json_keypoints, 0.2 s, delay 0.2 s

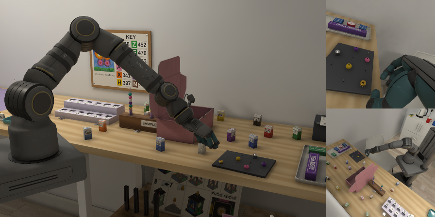R 538 -218 64, 42 2 -91, 5 -100 0, 14, tips 15 21 90, 14 58 91, 5 37 62. Base. Camera -170 -1005 498, 54 80 -28, 83 -56 -1
{"arm": {"points": [487.9, -220.6, 173.1, 537.5, -201.1, 64.2, 539.4, -235.0, 64.3], "thumb": [14.5, 20.7, 90.4], "index": [14.4, 58.0, 91.3], "middle": [5.4, 36.5, 62.1]}, "base": [0.0, 0.0, 0.000]}

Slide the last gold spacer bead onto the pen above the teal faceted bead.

{"arm": {"points": [502.8, -245.2, 141.0, 553.0, -225.2, 32.5, 554.6, -259.3, 32.3], "thumb": [14.6, 20.5, 90.4], "index": [14.4, 58.1, 91.3], "middle": [5.4, 35.9, 61.3]}, "base": [-0.1, 0.0, 0.000]}
